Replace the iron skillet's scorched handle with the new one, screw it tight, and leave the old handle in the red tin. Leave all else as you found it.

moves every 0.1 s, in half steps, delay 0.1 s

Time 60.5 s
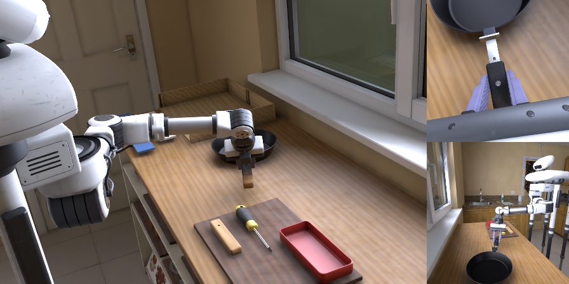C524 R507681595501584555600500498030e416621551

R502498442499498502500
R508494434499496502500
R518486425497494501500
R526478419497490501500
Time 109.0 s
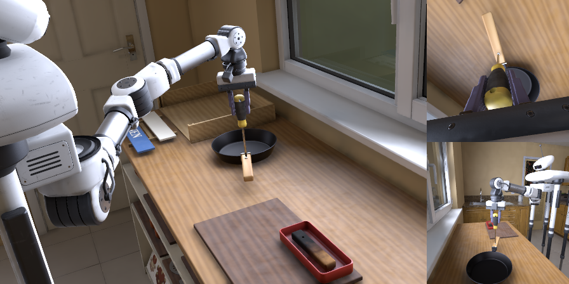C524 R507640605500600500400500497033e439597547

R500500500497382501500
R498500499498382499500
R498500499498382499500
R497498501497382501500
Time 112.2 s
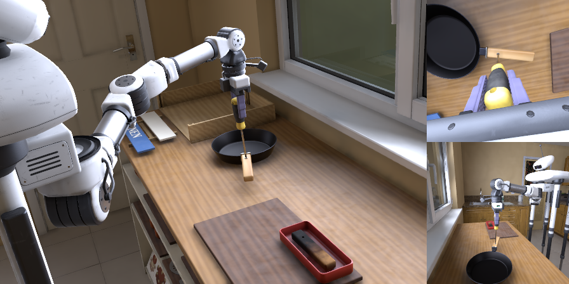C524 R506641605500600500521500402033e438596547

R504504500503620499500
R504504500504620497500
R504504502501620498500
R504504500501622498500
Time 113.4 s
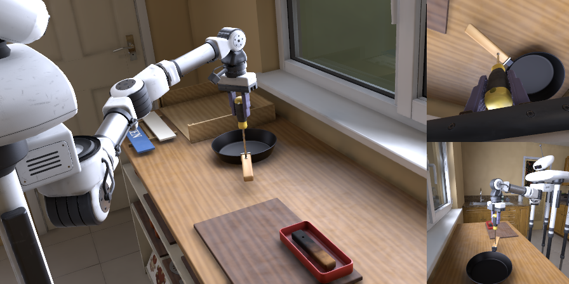C524 R507641605500600500421500561033e438598548

hold
R500498500
R500492500498494499500
R502492501497452501500
R502494501497406501500
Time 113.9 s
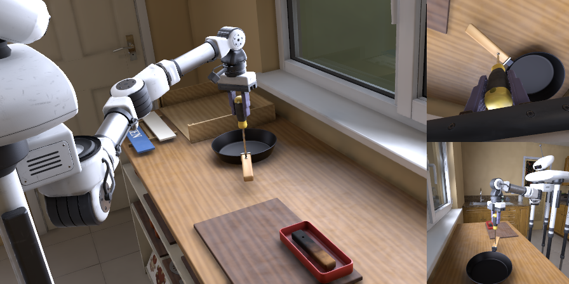C524 R507641605501600500420501560033e438598547

R500498500497386501500
R499500502497382501500
R499500502497382501500
R499500502499382502500
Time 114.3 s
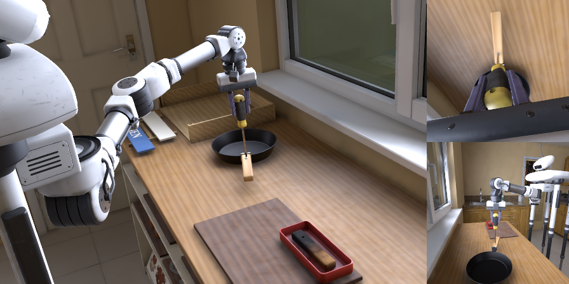C524 R507640605500600499401500485033e439597547

R497500501499382502500
R498500499498382499500
R498498499498382499500
R498498499497380501500
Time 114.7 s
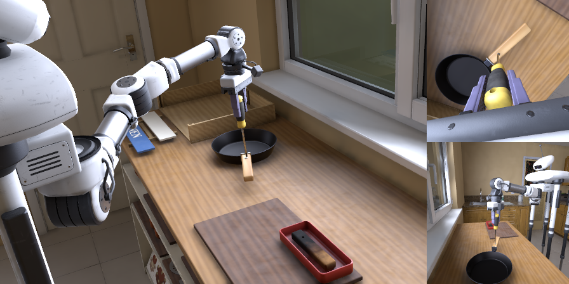C524 R507640605500600500450500414033e438596547

R498500499497380501500
R498500499497382501500
R498500499498382499500
R498500499498382499500
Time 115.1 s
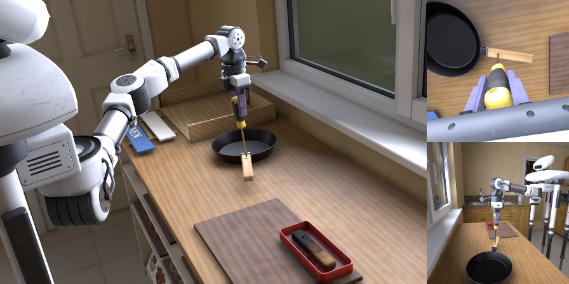C524 R507640605500600499536499407033e438595547

R499498497497382501500
R499498497497382501500
R501500498497380501500
R501500498497380501500
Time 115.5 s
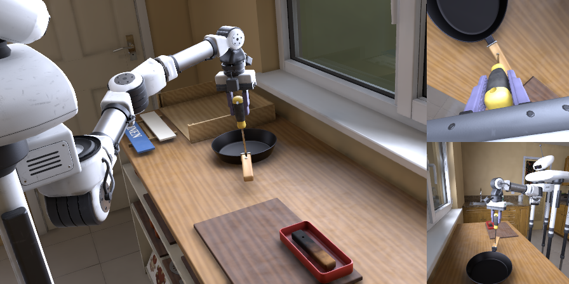C524 R506640605501600500598499481033e437594547

R502498496497382501500
R501500498497382501500
R502502501497382501500
R503502499497390501500
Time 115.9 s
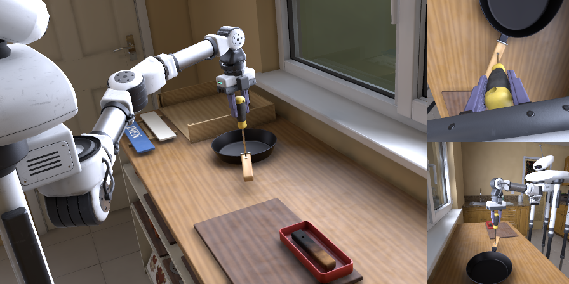C524 R507640604500600500576500565033e437593546

R501506498499430502500
R500508500500484500500
R499508502500546500500
R497506501500594500500
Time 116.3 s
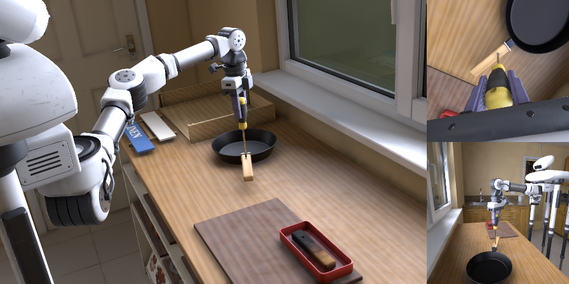C524 R507641604500600500549500587033e437592546

R497504501503616499500
R497504501503620499500
R499504502503620499500
R499504502503620499500
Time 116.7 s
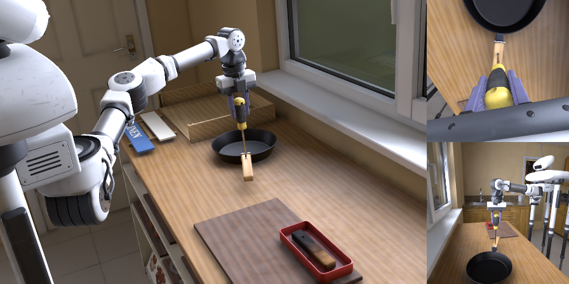C524 R507641604500600500595500532033e437594547

R500504504503620499500
R500504504503620499500
R501504503503620499500
R501504503503620499500
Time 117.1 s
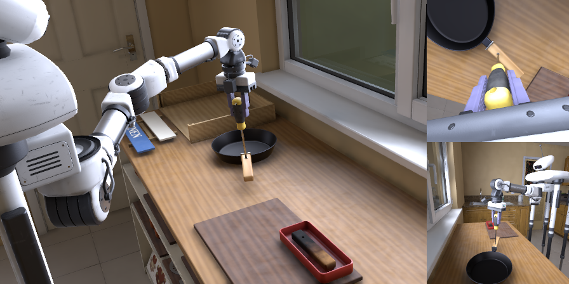C524 R506641605500600499584500446033e437595547

R503504504503620499500
R503504504503620499500
R504504502504622497500
R504504502502614496500
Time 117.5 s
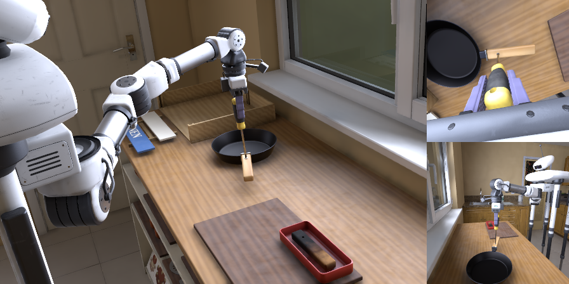C524 R507641605499600500499500400033e438596547

R504498502501570498500
R502492501501518498500
R500492500501460498500
R500494500498412499500
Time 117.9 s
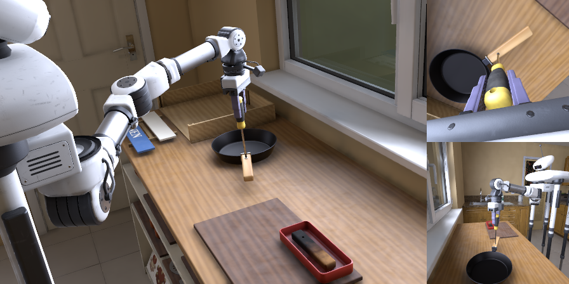C524 R507641605500600500464500407033e438597547

R498498499497392501500
R498500499497390501500
R498500499498390499500
R498498499498388499500
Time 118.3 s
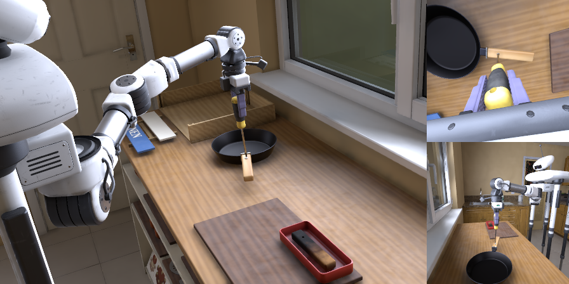C524 R507640605500600499542499409033e438596547

R499500497497388501500
R502500496497390501500
R501500498497390501500
R501498498497388501500
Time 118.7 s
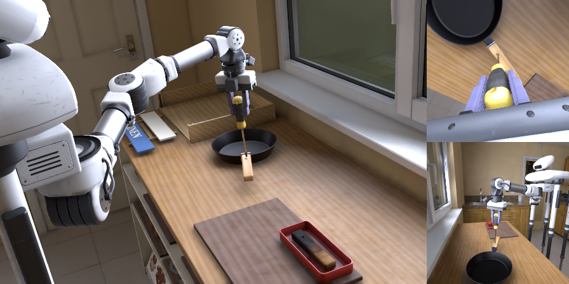C524 R507640605501600500596499470033e437594547

R501498498497388501500
R501500498499390502500
R501500498499390502500
R503500499497388501500
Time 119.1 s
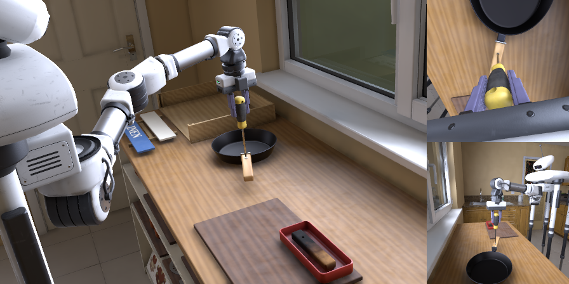C524 R507640604500600500586500552033e437593546

R503502499497388501500
R502502501498396499500
R500506500498436499500
R500508500
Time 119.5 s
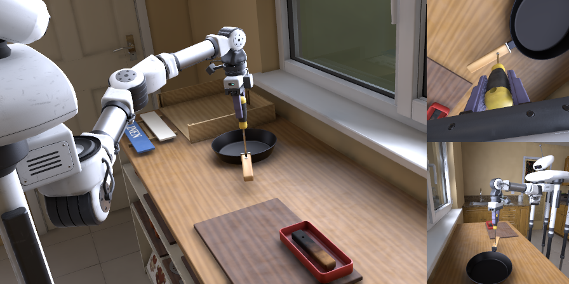C524 R507641604500600500530500595033e438592546

R500508500500496500500
hold
hold
R500504500500508500500
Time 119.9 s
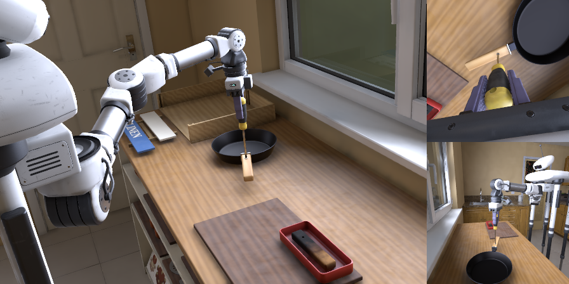C524 R507641604501600500520500598033e437592546

R500506500500540500500
R500506500500574500500
R500506500500590500500
R499506502502592501500
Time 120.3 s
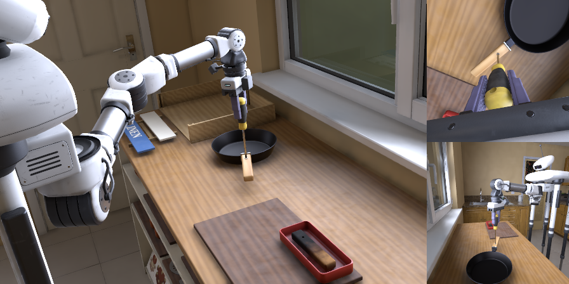C524 R507641604500600500554500584033e437592546

R497506501503592499500
R497506501501592498500
R498506504501594498500
R501506503502594501500
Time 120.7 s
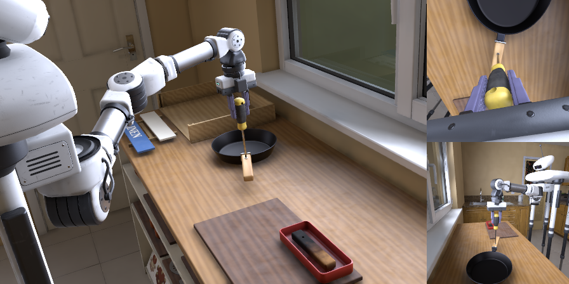C524 R506641604501600499595500531033e437594547

R501506503503594499500
R499506502503594499500
R501506503503592499500
R501506503503592499500
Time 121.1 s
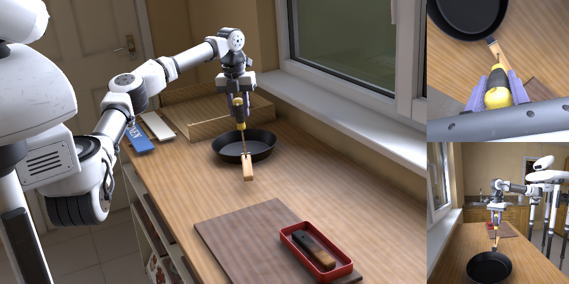C524 R506641604500600500593500462033e437595547

R501504503503594499500
R501506503501594498500
R503506504501594498500
R503506504503594499500
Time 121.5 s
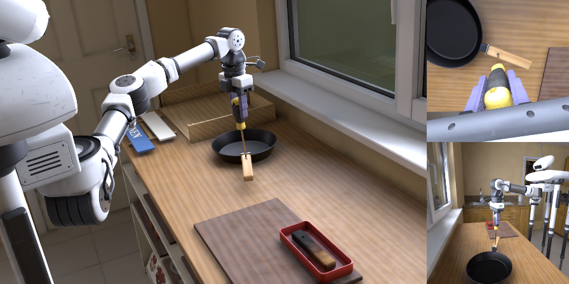C524 R506641605500600499555500417033e438596547

R504504502503594499500
R500500500500486500500
hold
hold
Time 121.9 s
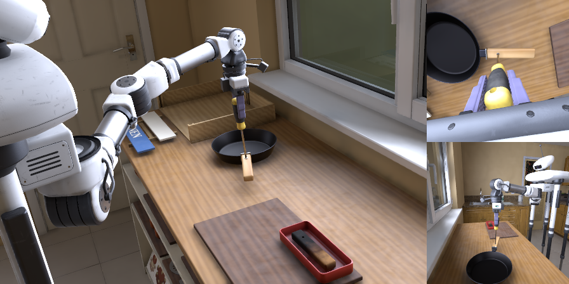C524 R506641605499600499529500404033e438596547

hold
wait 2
R502502501500512500500
R502504501500526500500
R502504501500532500500
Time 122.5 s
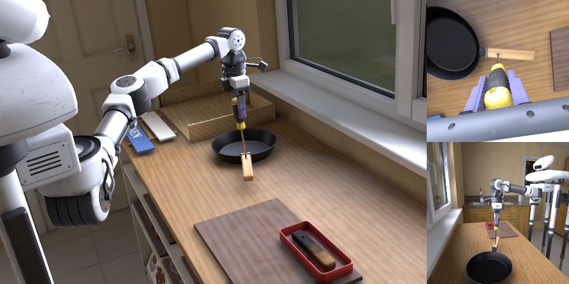C524 R506641605500600499529499404033e438596547

R504504500500532500500
R504506500501532498500
R504506500501532498500
R504504500501534498500
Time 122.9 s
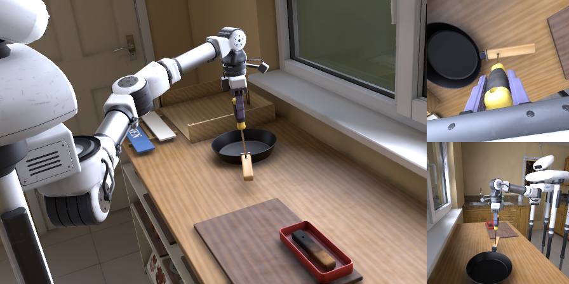C524 R507641605499600499504499400033e439597547

R506504501501534498500
R504504500499524497500
hold
hold
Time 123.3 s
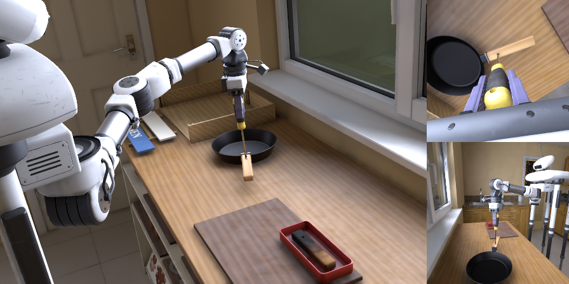C524 R507641605498600499486499401033e440597547

R501504498501488498505
R496500498501476498500
R496484498499484497500
R498470492
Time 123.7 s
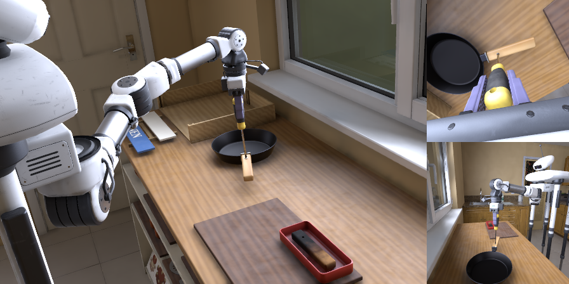C524 R507641605499600500493500400033e438596547

R499470477495508497500
R499480461491516495500
R498490440488526493500
R496492418482534490500
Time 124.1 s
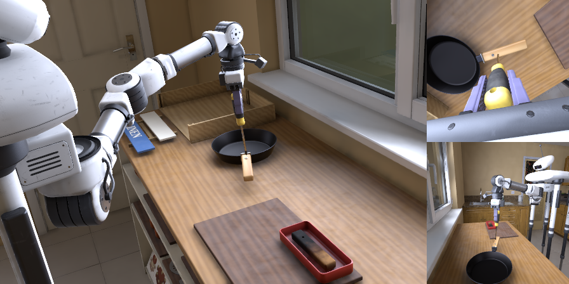C524 R506636602501600497491497400033e435594547

R494494401480542487500
R496496391477546483500
R496502386476548480500
R496508386477548479500
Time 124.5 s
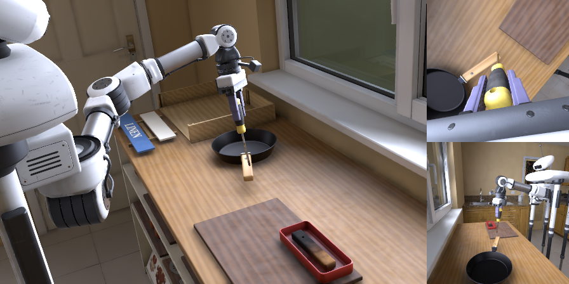C524 R505635580508598481460486410033e422597549

R495516388479548475500
R497522389480548473500
R496528391480546471500
R496532393480542469500
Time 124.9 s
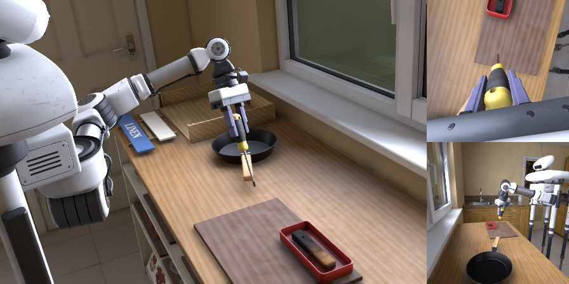C524 R504638555514592462428484433033e412608550

R499536402480538469500
R499540413480532471500
R500556429476524473500
R502570446472516476500
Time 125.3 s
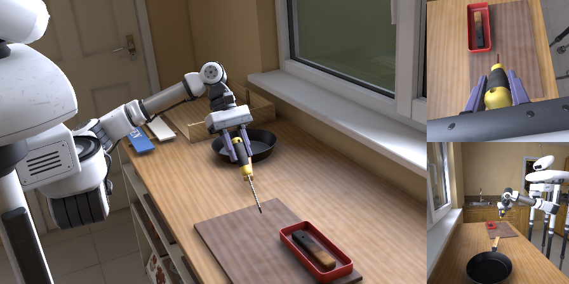C524 R504646534521581445410495458033e406625549

R506580464469508481500
R507584479469502486500
R504580493476500489500
R498572504483500493500e494550478
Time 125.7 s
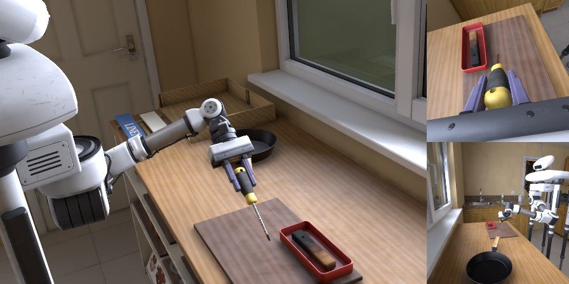C524 R505663525527562427406500465033e403648544

R493564512
R491560520498500499505
R492558519502500501500
R494552515502500501512
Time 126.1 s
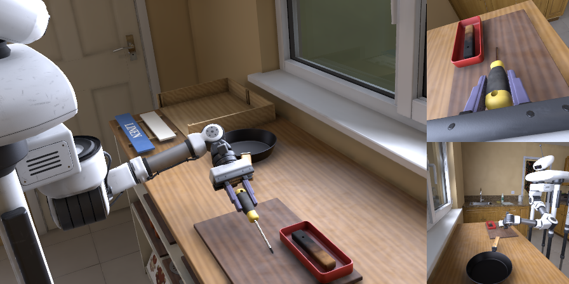C524 R504677527529555422406500465033e402657540

R496544512
R495538509
R497524505
hold
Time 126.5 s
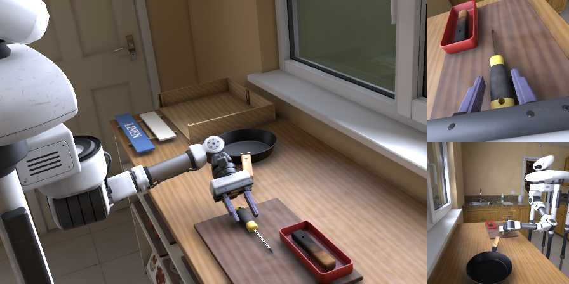C524 R502688529529555422406500465045e402660538

hold
hold
R499480506
R495460513502500501504
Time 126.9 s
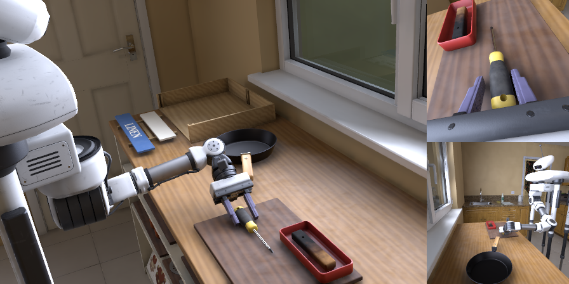C524 R502688530529555422406500465045e402660538

R491442520504500502500
R487430527507500504521
R484424537515500506500
R482426545520500509521
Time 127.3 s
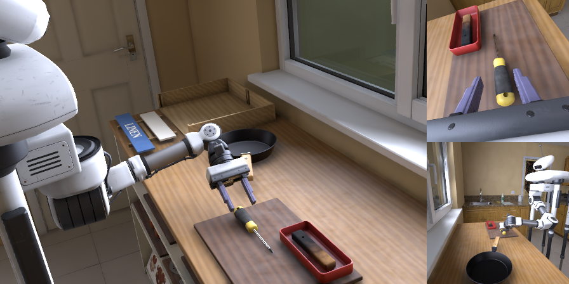C524 R501677534528558424406500465060e401653541

R482432545524500511500
R484440542525500509508
R489454533519502506500
R492468523513502505500
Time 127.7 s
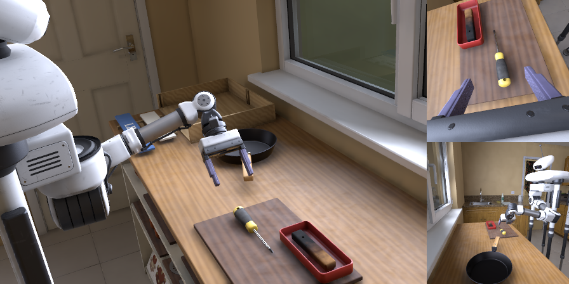C524 R497662544524572435406500465088e401638546

R496484512507500504500
R498496504
hold
hold
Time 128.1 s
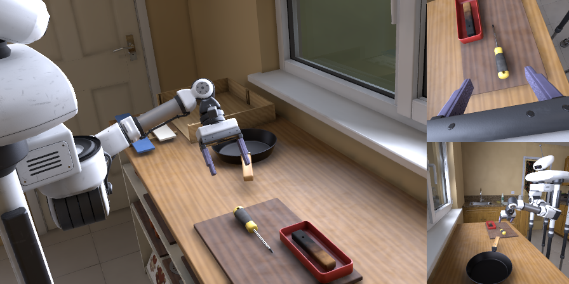C524 R496657547522577440406500465088e401633547

hold
hold
hold
hold
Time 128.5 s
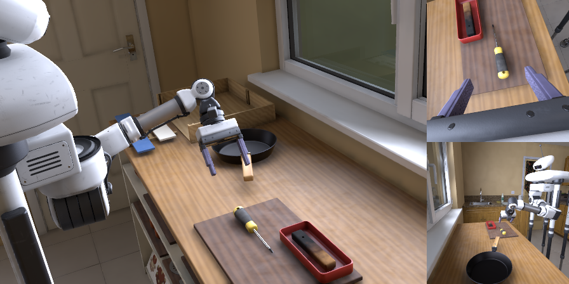C524 R496657547522577440406500465088e401633547

hold
hold
hold
hold
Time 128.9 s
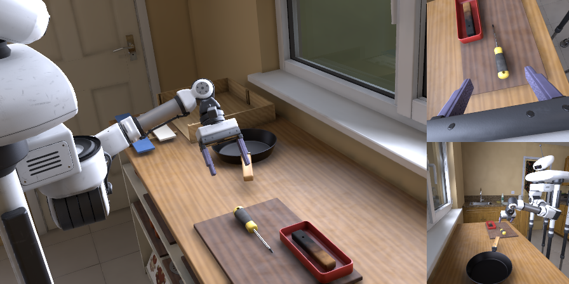C524 R496657547522577440406500465088e401633547

done
